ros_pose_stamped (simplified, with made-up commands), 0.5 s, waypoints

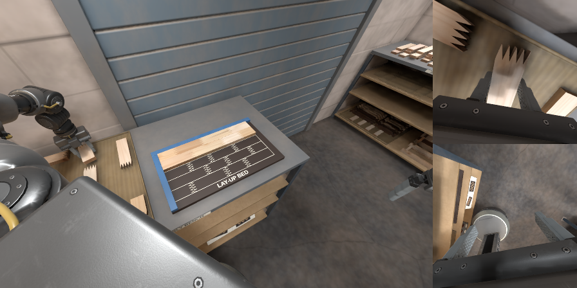R 506 -330 231, 0 0 -100, 0 -100 0, 110. L 261 797 37, 1 0 -100, 93 -37 0, 47. Base. Head 29 49. Camera 120 38 646, 58 32 -75, 48 -88 0
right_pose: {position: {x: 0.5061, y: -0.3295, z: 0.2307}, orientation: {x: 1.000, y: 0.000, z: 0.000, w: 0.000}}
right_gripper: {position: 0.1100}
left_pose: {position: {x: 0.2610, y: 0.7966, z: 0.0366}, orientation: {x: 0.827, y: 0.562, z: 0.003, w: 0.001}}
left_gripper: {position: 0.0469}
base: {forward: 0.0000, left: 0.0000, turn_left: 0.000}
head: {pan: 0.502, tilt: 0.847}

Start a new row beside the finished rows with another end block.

right_pose: {position: {x: 0.5057, y: -0.3302, z: 0.2307}, orientation: {x: 1.000, y: 0.000, z: 0.000, w: 0.000}}
left_pose: {position: {x: 0.2601, y: 0.7958, z: 0.0708}, orientation: {x: 0.827, y: 0.562, z: 0.002, w: 0.001}}
left_gripper: {position: 0.0328}
